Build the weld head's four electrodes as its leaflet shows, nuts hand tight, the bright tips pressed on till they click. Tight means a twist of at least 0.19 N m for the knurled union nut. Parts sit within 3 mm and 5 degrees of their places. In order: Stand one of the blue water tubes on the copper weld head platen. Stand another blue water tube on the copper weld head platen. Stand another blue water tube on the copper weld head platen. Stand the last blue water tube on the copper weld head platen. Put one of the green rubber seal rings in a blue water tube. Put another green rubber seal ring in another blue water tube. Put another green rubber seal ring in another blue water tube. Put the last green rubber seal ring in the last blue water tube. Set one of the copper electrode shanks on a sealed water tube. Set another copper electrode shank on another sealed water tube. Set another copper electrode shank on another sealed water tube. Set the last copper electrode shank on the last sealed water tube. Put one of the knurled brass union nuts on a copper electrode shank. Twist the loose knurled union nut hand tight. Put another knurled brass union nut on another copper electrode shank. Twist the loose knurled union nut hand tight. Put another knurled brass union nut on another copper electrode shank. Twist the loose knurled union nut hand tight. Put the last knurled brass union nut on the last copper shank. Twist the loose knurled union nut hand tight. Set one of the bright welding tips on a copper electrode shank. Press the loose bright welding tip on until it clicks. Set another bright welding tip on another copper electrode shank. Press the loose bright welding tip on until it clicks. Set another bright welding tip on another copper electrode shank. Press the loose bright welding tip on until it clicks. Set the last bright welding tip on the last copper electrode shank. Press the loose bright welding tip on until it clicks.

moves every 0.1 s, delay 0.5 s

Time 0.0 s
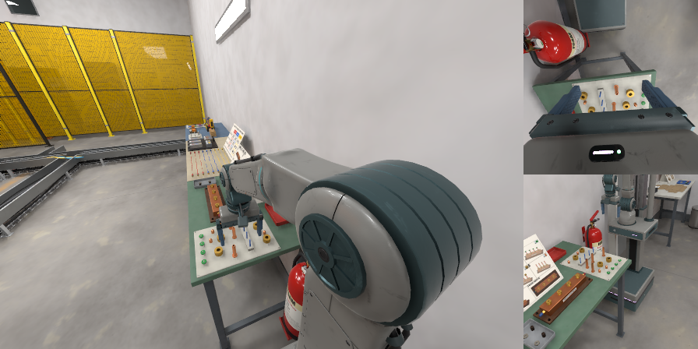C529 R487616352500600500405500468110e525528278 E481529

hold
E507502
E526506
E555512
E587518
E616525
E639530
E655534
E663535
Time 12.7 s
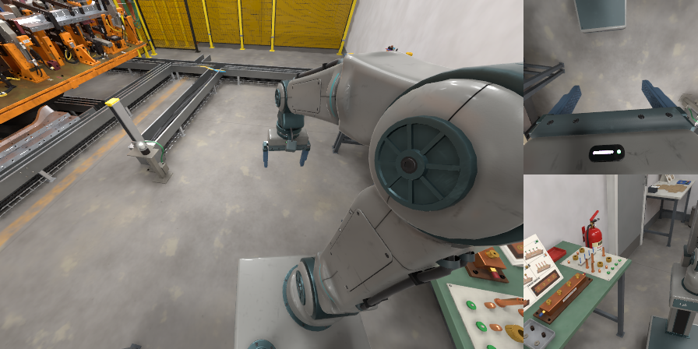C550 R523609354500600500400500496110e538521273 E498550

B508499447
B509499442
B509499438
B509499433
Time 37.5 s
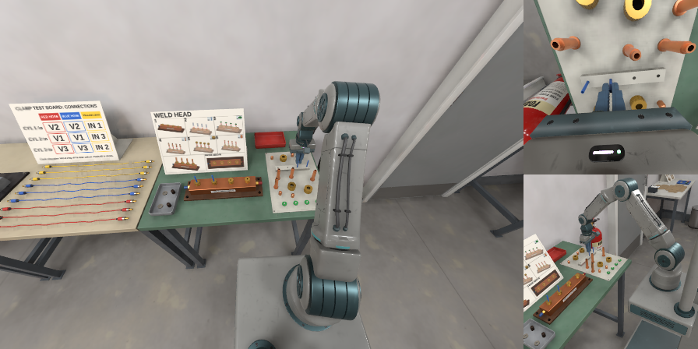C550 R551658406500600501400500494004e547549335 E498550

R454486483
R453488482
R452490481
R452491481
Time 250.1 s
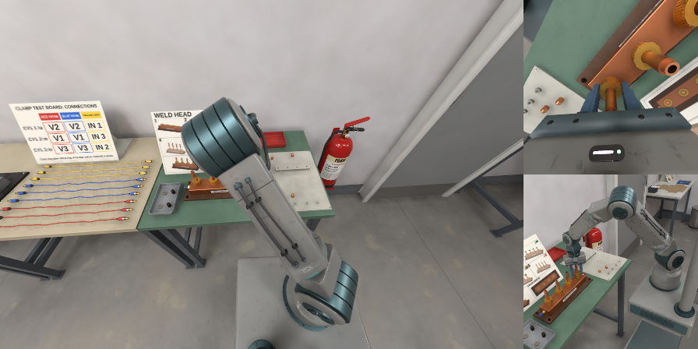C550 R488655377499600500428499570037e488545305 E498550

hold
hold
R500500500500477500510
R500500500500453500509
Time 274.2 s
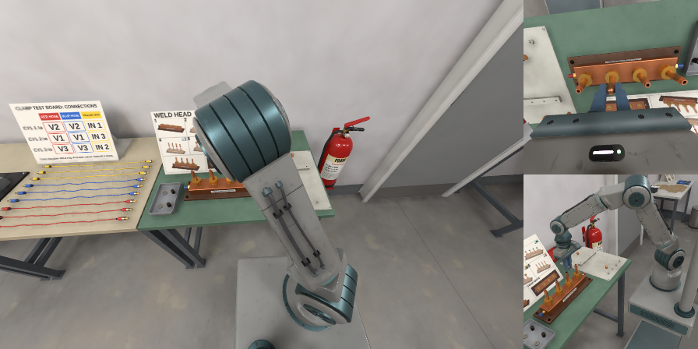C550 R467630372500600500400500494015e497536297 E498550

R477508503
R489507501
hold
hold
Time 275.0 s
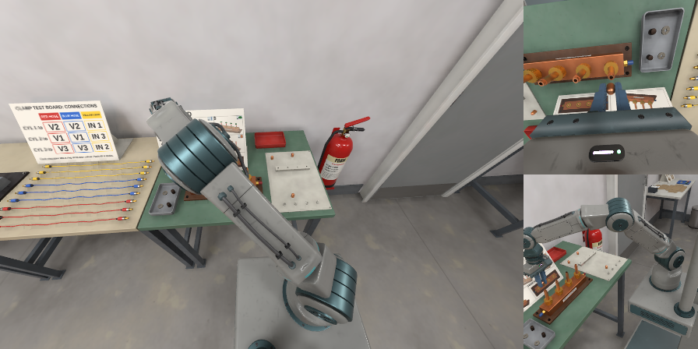C550 R432631375500600500400500494015e479552304 E498550

R501511493
R501511494
R500509498
R500507499
R500506500
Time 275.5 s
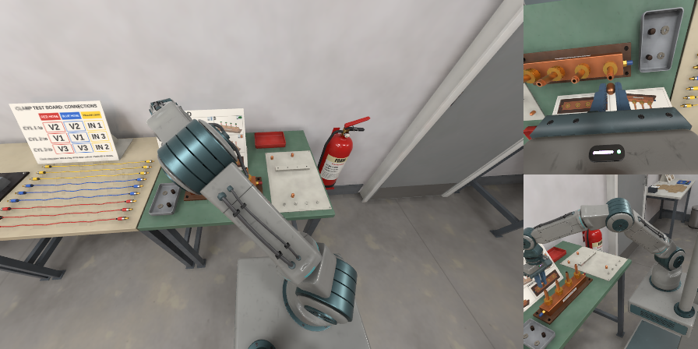C550 R432631375500600500400500494015e479552304 E498550

R500507500
R500509500
R500511500
R500513500
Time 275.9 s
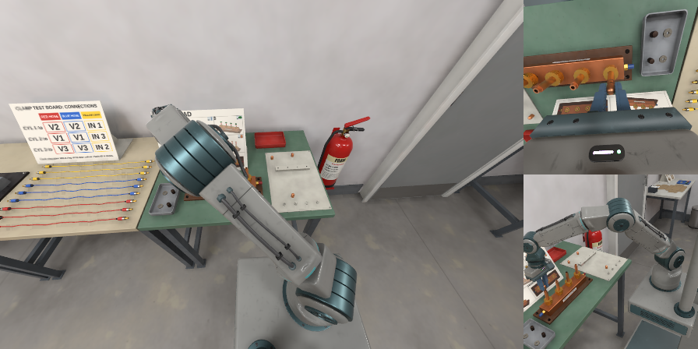C550 R432635373500600500400500494015e478552303 E498550

hold
hold
hold
R501504500
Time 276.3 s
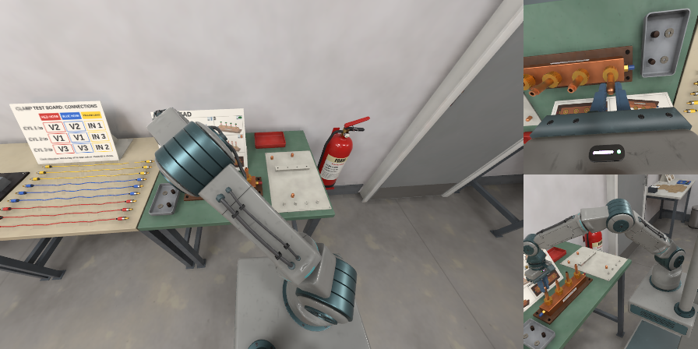C550 R431637373500600501400500494015e478552303 E498550

R501501500499500500515
R500500500
hold
hold
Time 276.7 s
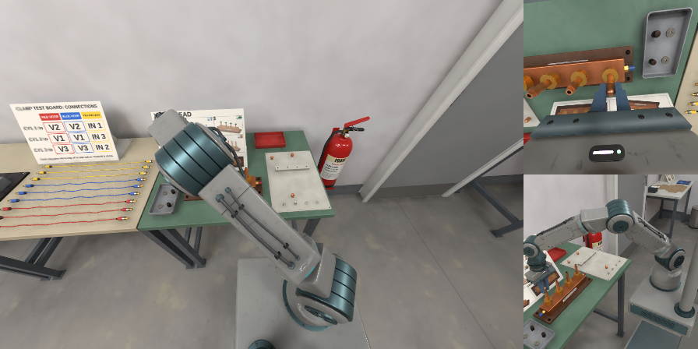C550 R431639373499600501400499494015e477553303 E498550

R501497500
R501486500
R500475500
R500480500
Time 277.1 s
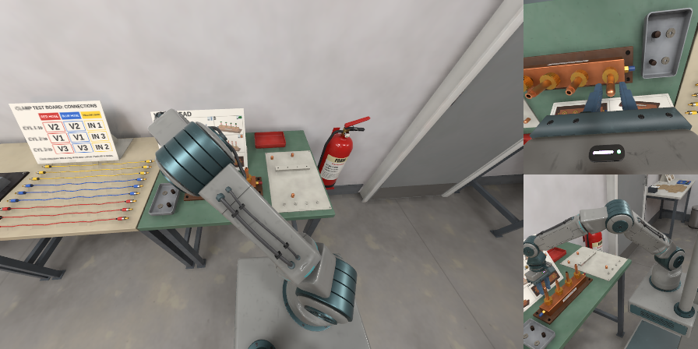C550 R432639373499600500400499494030e478553303 E498550

hold
hold
R500500500500500500470
hold
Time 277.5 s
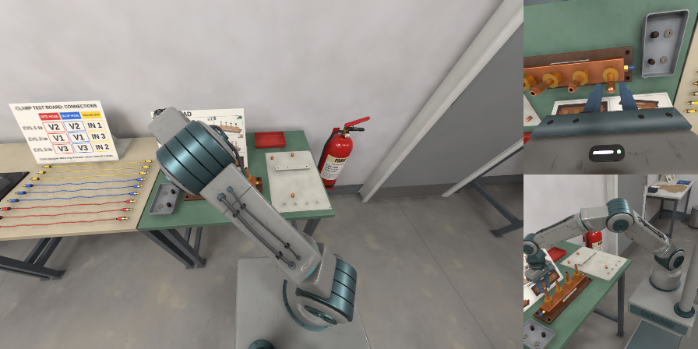C550 R432633373499600500400499494030e479551303 E498550

hold
hold
hold
R500503500
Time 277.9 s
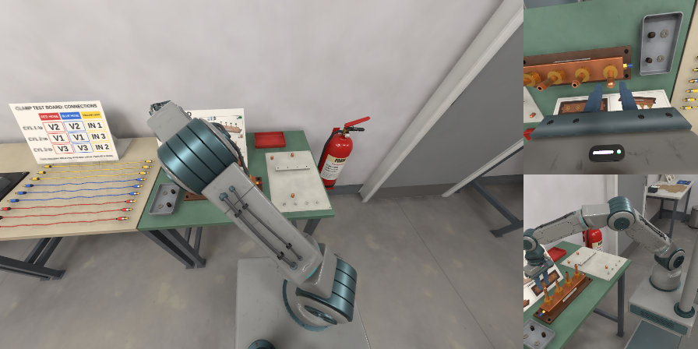C550 R432632373500600500400499494026e480551303 E498550

R500507500
R500509500
R501508500
R501510500
R500513500
R500512500
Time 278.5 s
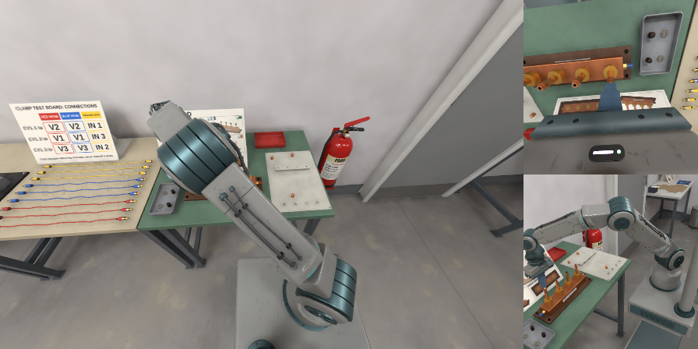C550 R432632373499600500400499494000e479551303 E498550

hold
hold
R500503500
R501496500500500499530
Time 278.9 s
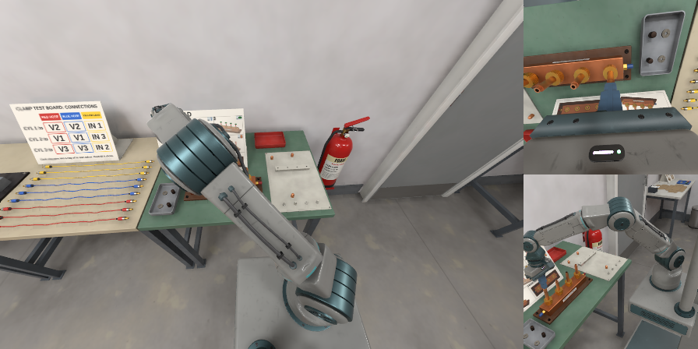C550 R431634373499600500400499494000e479551303 E498550

R501495500
hold
R500499500
R500501501
R500508500
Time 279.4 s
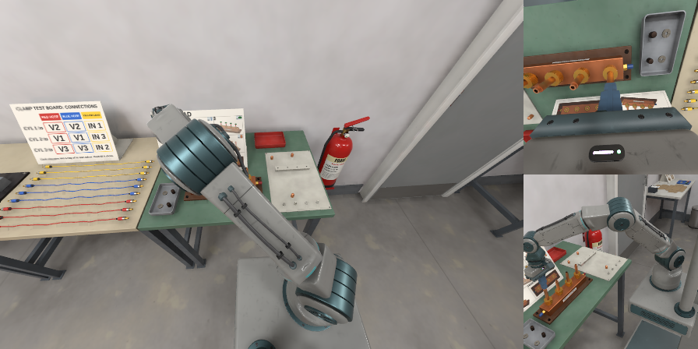C550 R431634373499600500400499494000e479551303 E498550

R500515500e494505500
R500514500e495505500
R500507500e498502500
Re499500500
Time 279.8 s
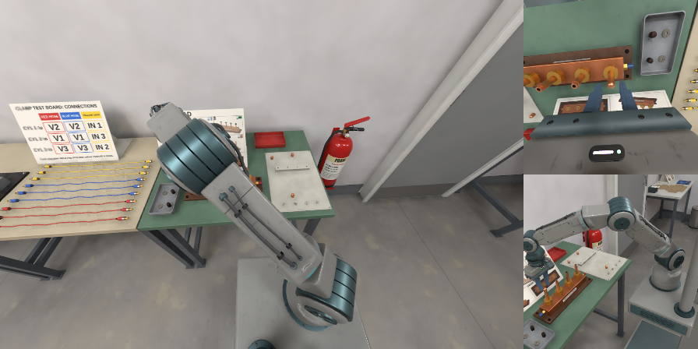C550 R432633373500600500400500494030e479551303 E498550

R500500500
hold
R500500500500500501470
hold
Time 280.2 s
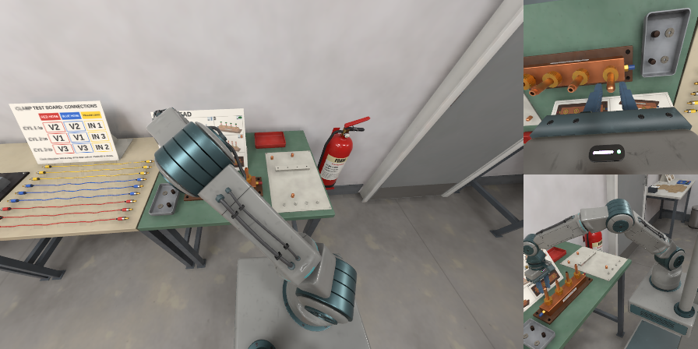C550 R432638373500600500400500494030e478552303 E498550

R500500500500500500500
R500500500
hold
hold
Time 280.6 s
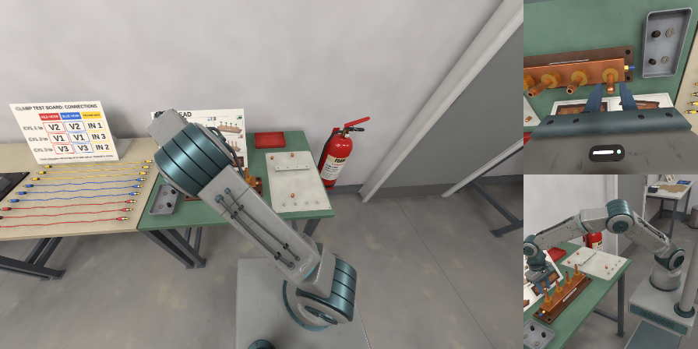C550 R432638373500600500400500494030e478553303 E498550

R500498500
R500497500
hold
hold
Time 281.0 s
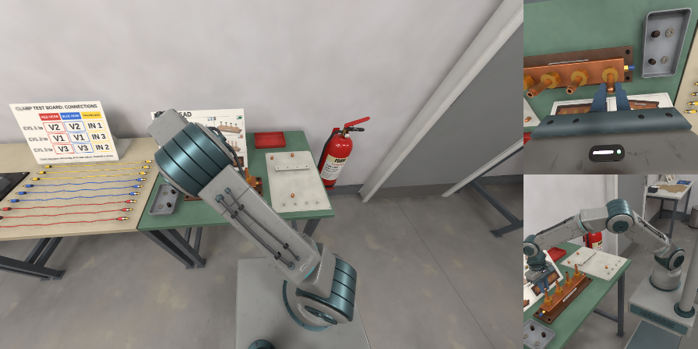C550 R432638373499600500400499494015e478553303 E498550

R501497500500500500515
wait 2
R500500499
R500496500
R500488500
R506482500
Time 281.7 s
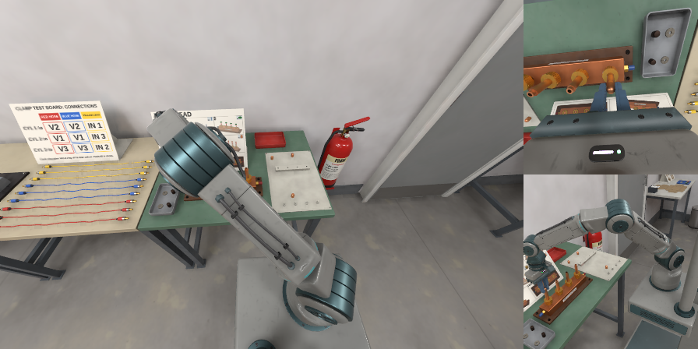C550 R432638373500600500400500494016e478553303 E498550

R515482498
R529487497
R544495496
R554503496
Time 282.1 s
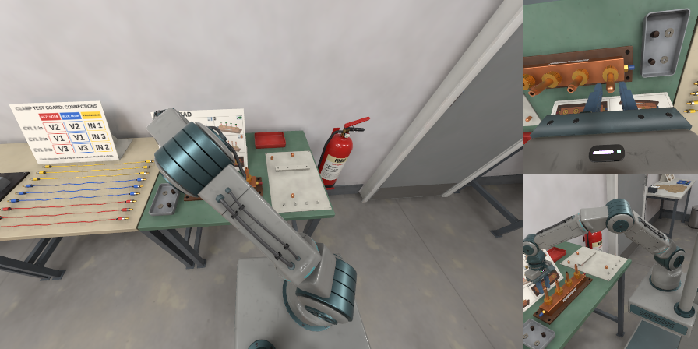C550 R432636373500600500400500494030e478552303 E498550

R557507495
R556509495e524483492
R556510495
R555512495
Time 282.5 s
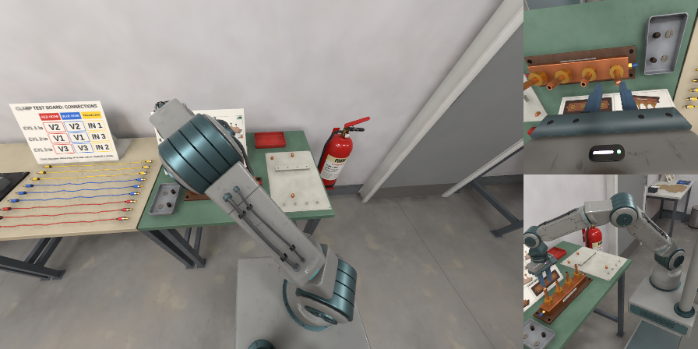C550 R438630372499600500400500494030e483547301 E498550

R556513496
R555513496
R554514495
R555515495
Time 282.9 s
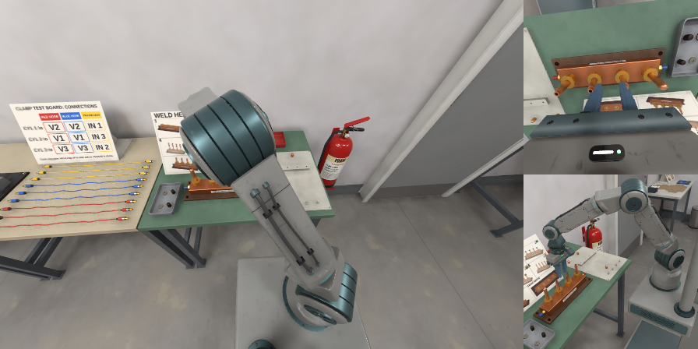C550 R461632370499600500400499494030e494537297 E498550

R555516495
R554517495e513498506
R553518495
R552519496
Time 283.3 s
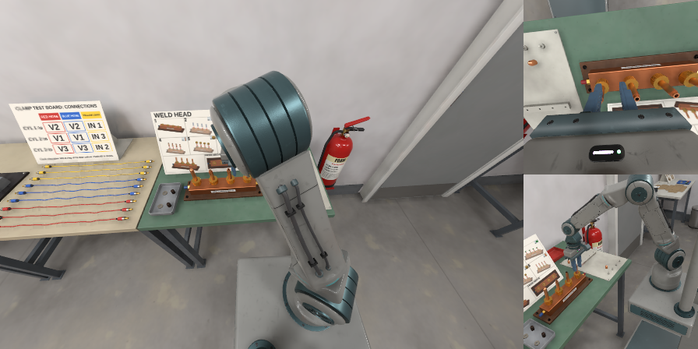C550 R488639368499600500400499494030e507531297 E498550

R553521496
R549524496
R543525496
R532522497
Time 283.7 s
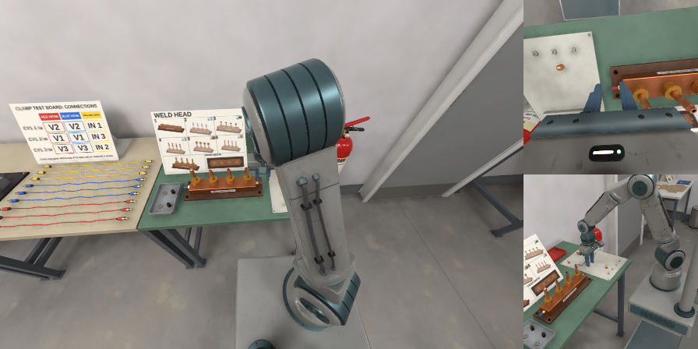C550 R508645366499600500400499494030e512530298 E498550

R519518498
R508511499
R502505500
R500501500
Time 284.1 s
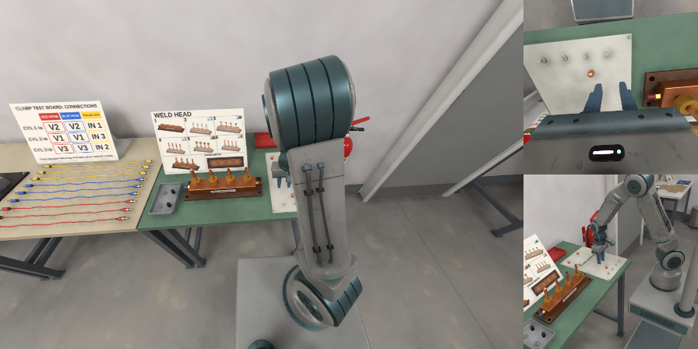C550 R532655364499600500400499494030e519532308 E498550

hold
hold
R500507500
R500514500
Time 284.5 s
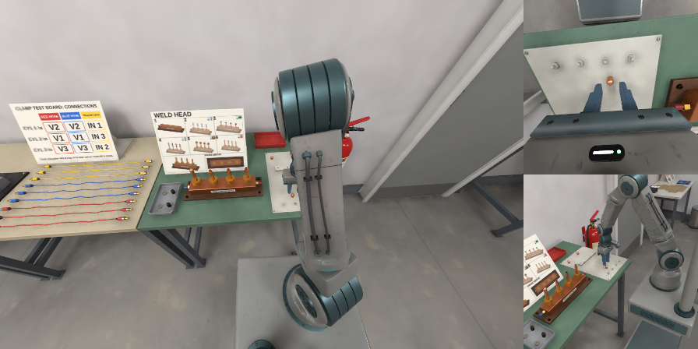C550 R540662363500600500400500494030e521534312 E498550

R500517500
R500515500
R500510500
R500505500
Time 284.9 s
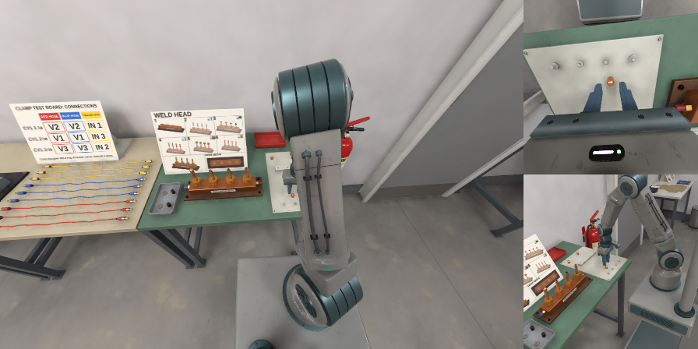C550 R540662363500600501400500494030e521534313 E498550

hold
hold
R500500500500500500470
hold
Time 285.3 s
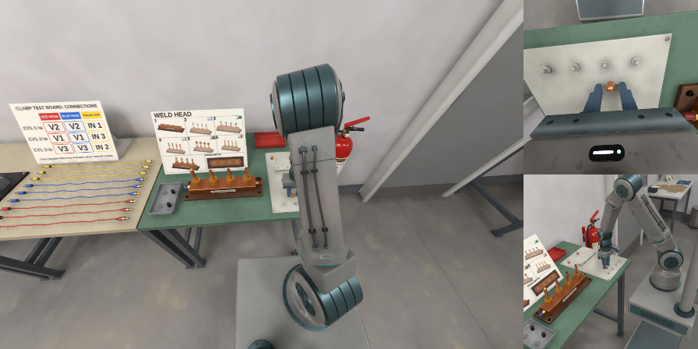C550 R539669363500600500400500494030e521537318 E498550

hold
hold
R500499500
R500492500e496497494
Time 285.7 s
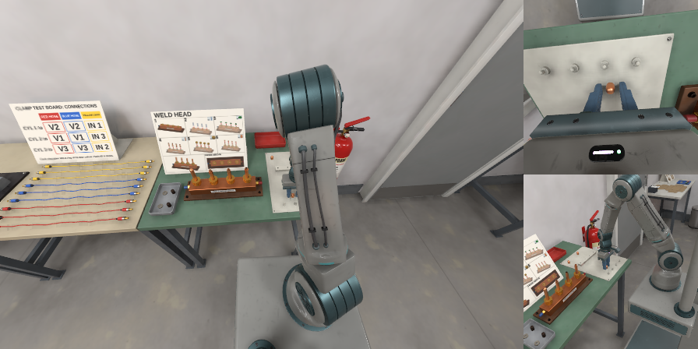C550 R539670363500600501400500494026e521537319 E498550

R498483500
R490471501
R480463503
R469462505
R461465506
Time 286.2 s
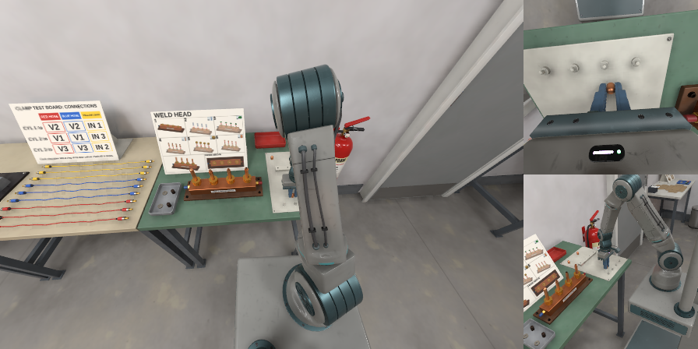C550 R539669363500600500400500494015e520537318 E498550

R457469506
R454472506
R452476506
R451478507
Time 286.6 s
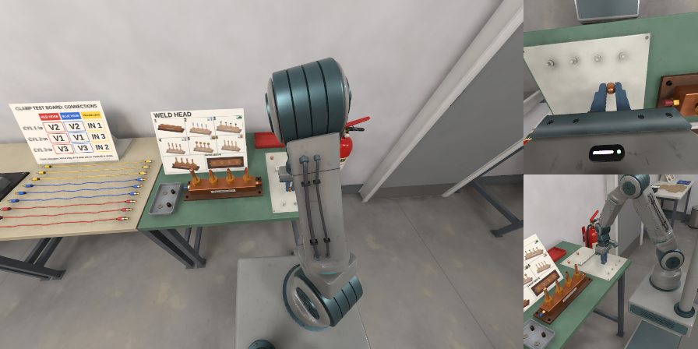C550 R531654365500600501400500494015e518531306 E498550

R451480507e484503494
R450481507e482505496
R449483507e481506498
R449484507
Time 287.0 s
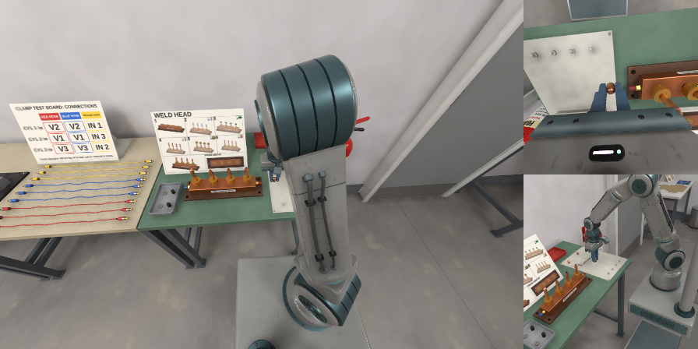C550 R515643367500600500400500494015e515529299 E498550

R449486508
R448488508
R448490507
R448493507
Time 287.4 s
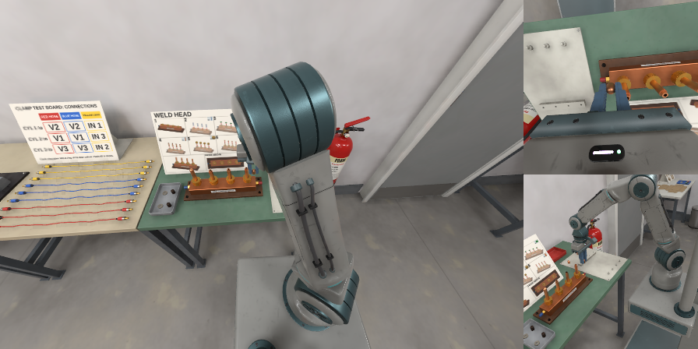C550 R494635370500600500400500494015e509530296 E498550

R452498507
R459503506
R473507504
R486509502e489509502
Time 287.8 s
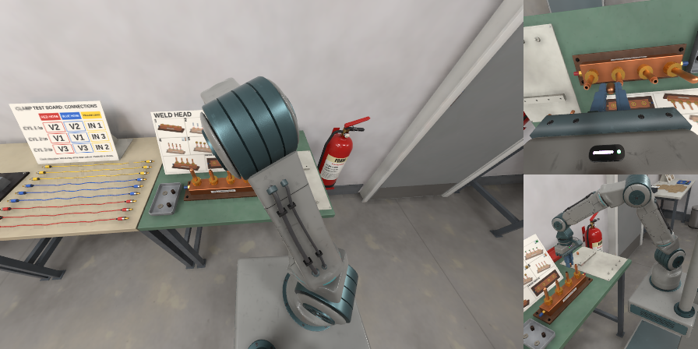C550 R471629373500600500400500494015e500534297 E498550

R496506500
R499502500
hold
hold
